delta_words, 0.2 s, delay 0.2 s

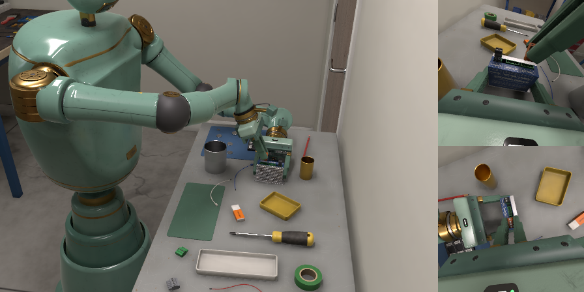R 133 707 1122, 41 91 -11, -24 0 -97, 12. L 155 775 1123, -21 38 -90, -97 0 23, 80. Base. Camera 801, 0 52 85, 100 0 0

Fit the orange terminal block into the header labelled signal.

R right 1 down 8 away 1 tipaway 0 close 12 L left 1 down 9 away 1 tipaway 1 close 10 B500500500
